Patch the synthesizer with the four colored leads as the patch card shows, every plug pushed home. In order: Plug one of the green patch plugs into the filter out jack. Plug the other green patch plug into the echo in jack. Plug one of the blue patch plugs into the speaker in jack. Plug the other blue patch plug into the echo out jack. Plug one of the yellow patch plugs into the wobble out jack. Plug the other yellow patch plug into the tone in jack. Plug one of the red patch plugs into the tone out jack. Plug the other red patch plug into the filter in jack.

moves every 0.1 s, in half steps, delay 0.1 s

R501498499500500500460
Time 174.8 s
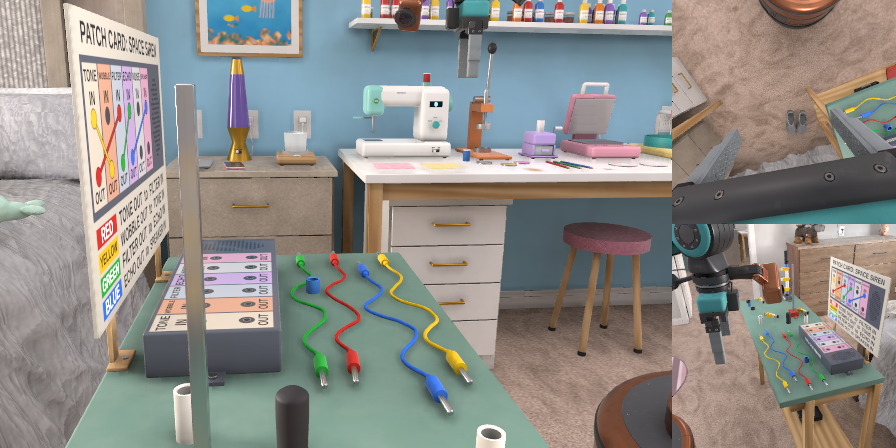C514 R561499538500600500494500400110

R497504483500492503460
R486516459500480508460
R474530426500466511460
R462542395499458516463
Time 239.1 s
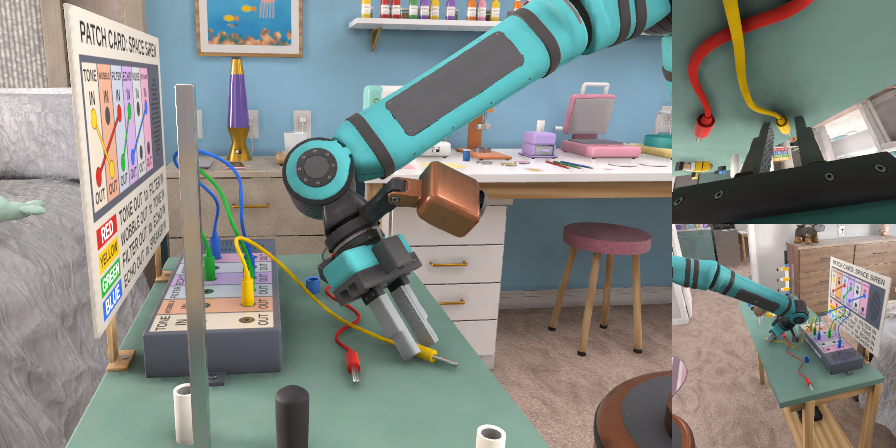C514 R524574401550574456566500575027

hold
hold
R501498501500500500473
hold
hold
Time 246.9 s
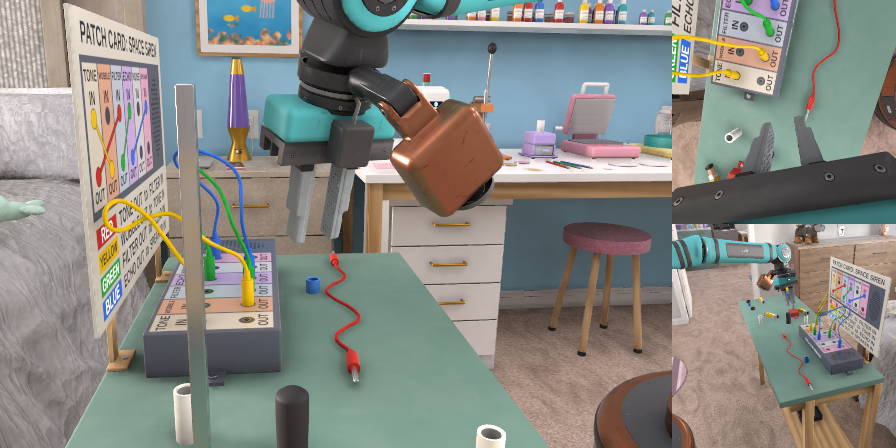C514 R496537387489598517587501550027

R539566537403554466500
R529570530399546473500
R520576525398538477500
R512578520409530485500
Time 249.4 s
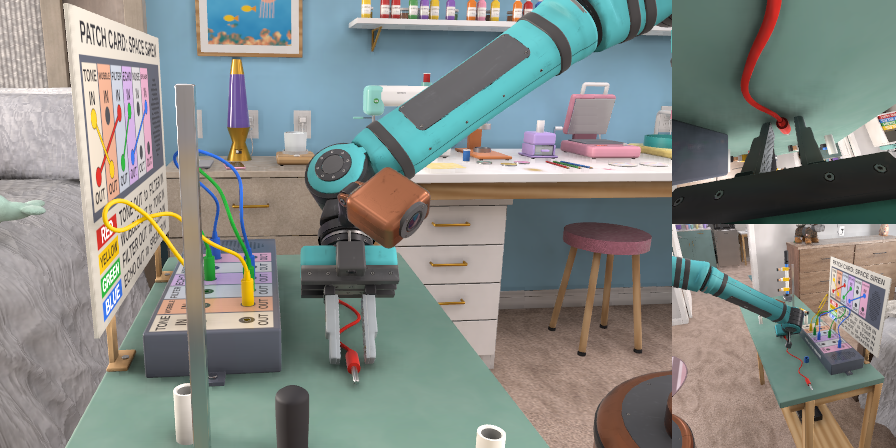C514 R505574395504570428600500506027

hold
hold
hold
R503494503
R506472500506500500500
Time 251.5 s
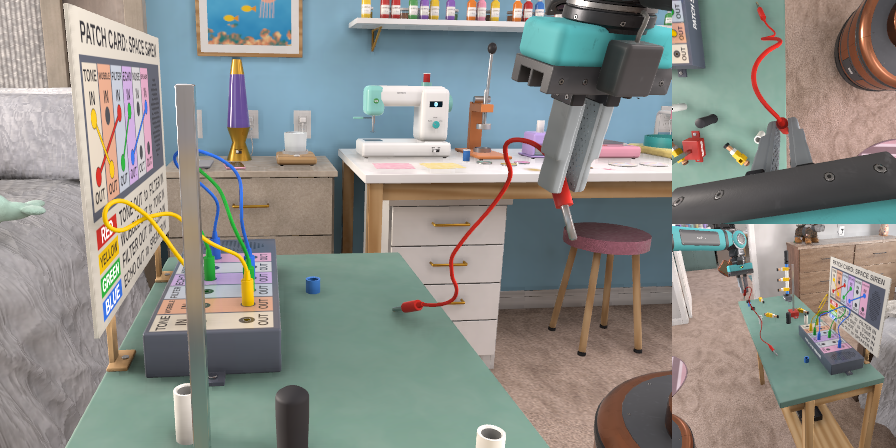C514 R547520370491596526594500533012

R448454415559490523500
R425478448549488521500
R406498483539486517500
R387520517530484515500
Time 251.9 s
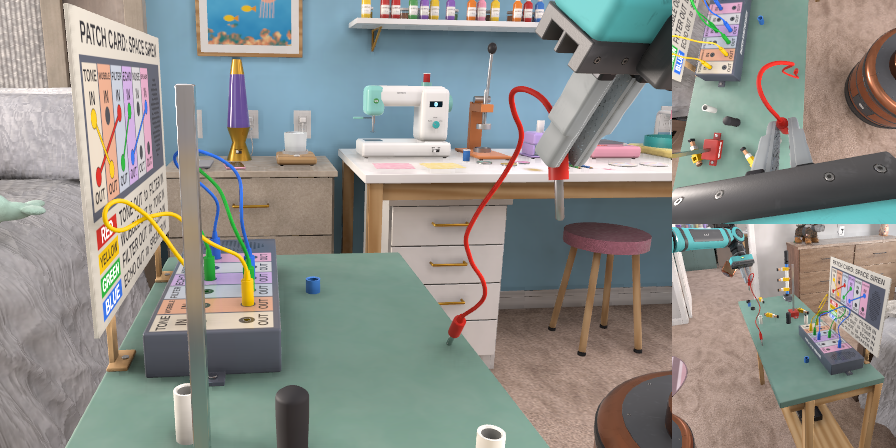C514 R538514356478581554592500538012

R375536547523482511500
R372550568516480507500
R373558581510480504500
R378562591506480503500
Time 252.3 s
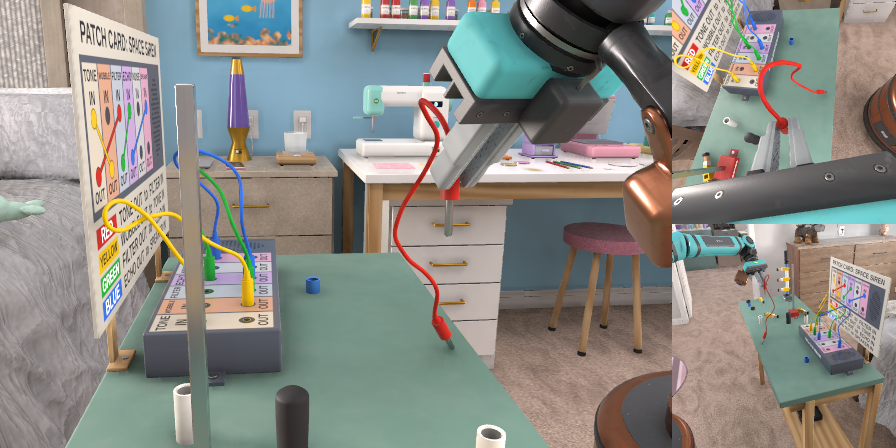C514 R519520363468573561588500547012

R382564595501480501500
R385566595499482501500
R389566593499482501500
R395568590500484500500
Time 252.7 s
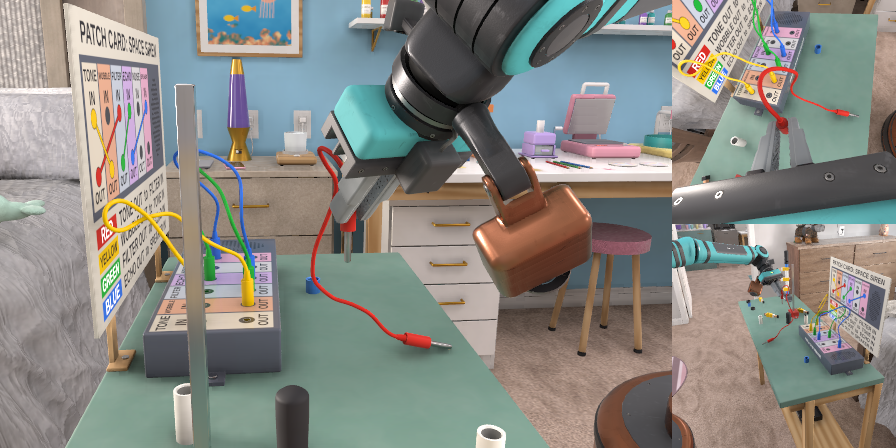C514 R500530377461571558583500555012

R400568585500484500500
R409568579500486500500
R417566573499488501500
R434560561499490501500
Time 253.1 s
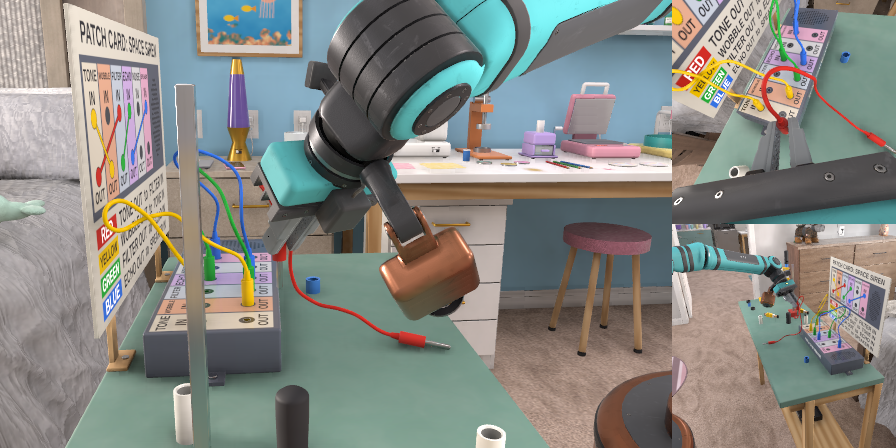C514 R485541390457571555579500562012

R452552548
R471536530
hold
hold
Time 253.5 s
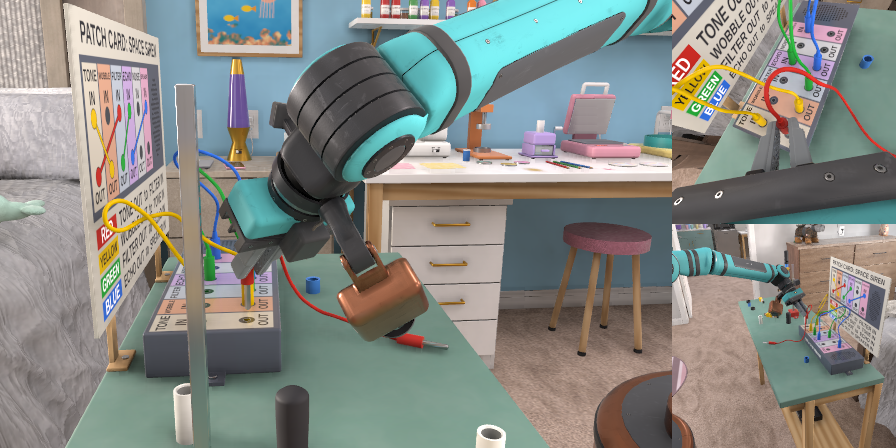C514 R477549397455571554576500565012

hold
hold
hold
R503502503
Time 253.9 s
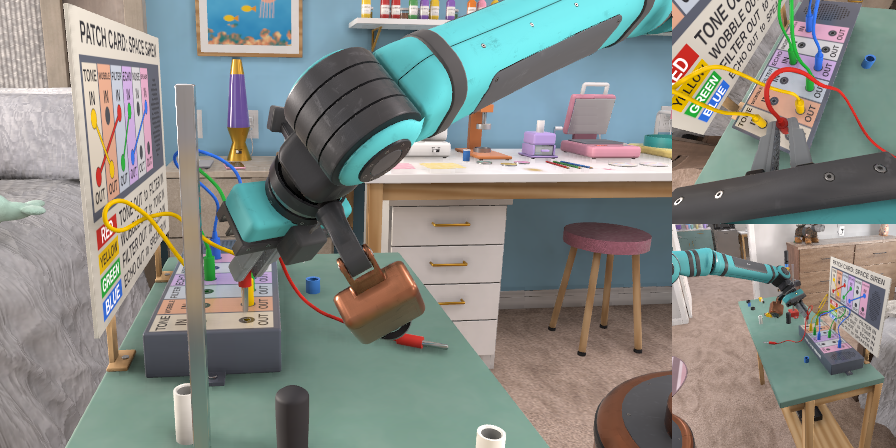C514 R476550397455571553576500565012

R503510503
R503514503
R501514501
R501514501
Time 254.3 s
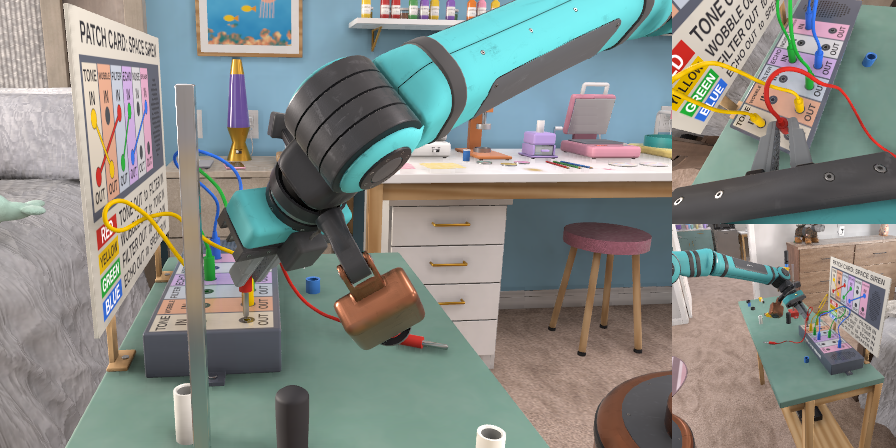C514 R476551397455571553576500564012

R501514501
R501512501
hold
hold
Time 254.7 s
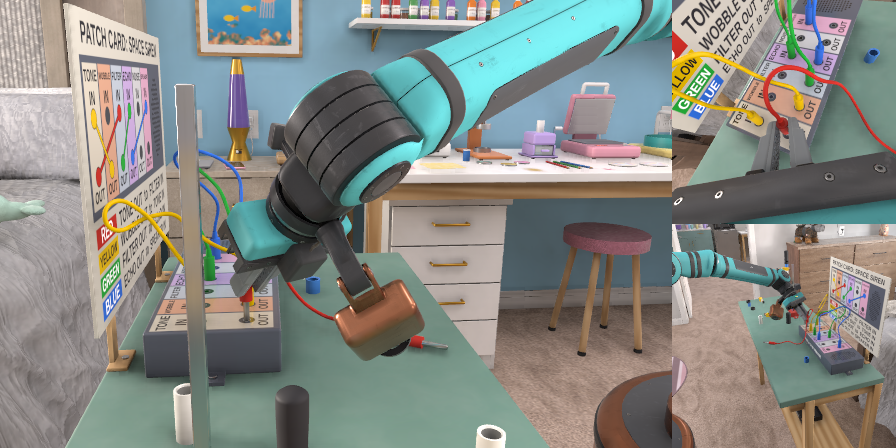C514 R476554397455571554576500564012

R500498503500500500500
hold
hold
R500506503
R500516503
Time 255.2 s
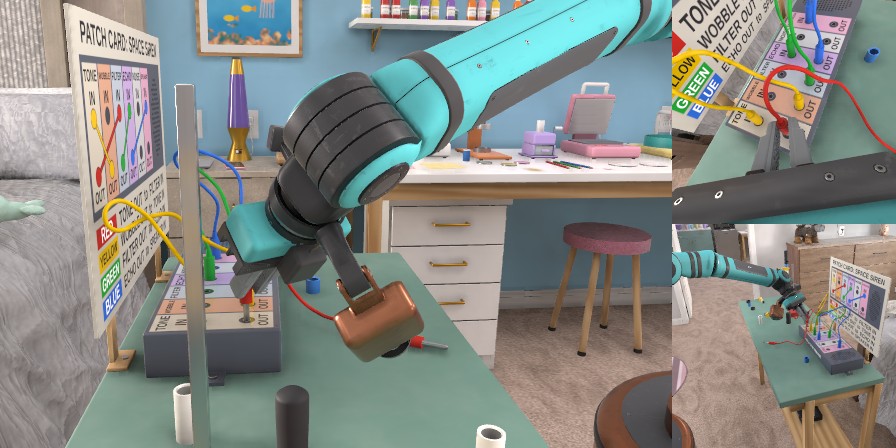C514 R476554397455572553576500564012

R500528503
R501534501
R501534501
R501536501
